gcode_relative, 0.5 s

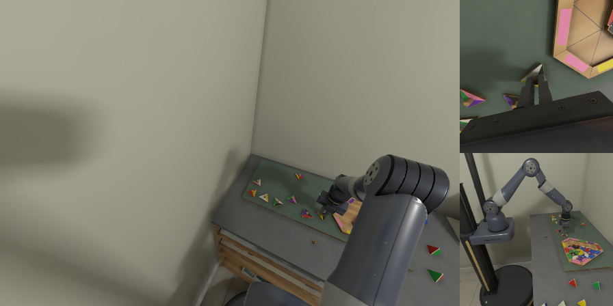R 567 -51 38, -1 0 -100, -23 -97 0, 10. Base. Camera 18 191 768, 68 33 -66, 44 -90 0

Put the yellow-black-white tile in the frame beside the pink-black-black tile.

G91 G1 X-2.6 Y-33.1 Z33.9 A0.0 B0.1 C14.6 S0.0
